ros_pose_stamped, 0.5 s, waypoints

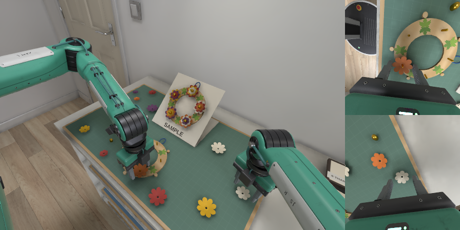R 616 -284 50, 0 0 -100, -21 -98 0, 56. L 427 5 39, 0 0 -100, 100 9 0, 57. Base. Camera 266 -315 574, 53 54 -65, 72 -70 1
right_pose: {position: {x: 0.6165, y: -0.2841, z: 0.0498}, orientation: {x: -0.994, y: 0.105, z: 0.000, w: 0.001}}
right_gripper: {position: 0.0558}
left_pose: {position: {x: 0.4271, y: 0.0052, z: 0.0389}, orientation: {x: -0.674, y: -0.739, z: 0.001, w: 0.002}}
left_gripper: {position: 0.0573}
base: {forward: 0.0000, left: 0.0000, turn_left: 0.000}

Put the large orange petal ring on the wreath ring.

right_pose: {position: {x: 0.6164, y: -0.2840, z: 0.0498}, orientation: {x: -0.994, y: 0.105, z: 0.000, w: 0.000}}
left_pose: {position: {x: 0.4278, y: 0.0052, z: 0.0368}, orientation: {x: -0.671, y: -0.742, z: 0.001, w: 0.002}}
left_gripper: {position: 0.0702}
